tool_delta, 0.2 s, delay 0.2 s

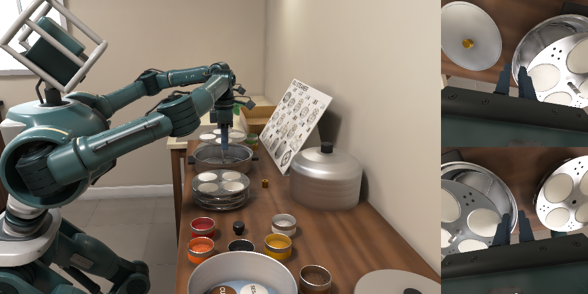R 7 371 1059, 1 100 -1, 6 -1 -100, 15. L -6 370 1264, 0 100 1, 6 1 -100, 15. Base. Camera 1315, -1 34 94, 100 2 0

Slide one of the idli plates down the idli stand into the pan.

R498496562501500500501 L499504562499500500501
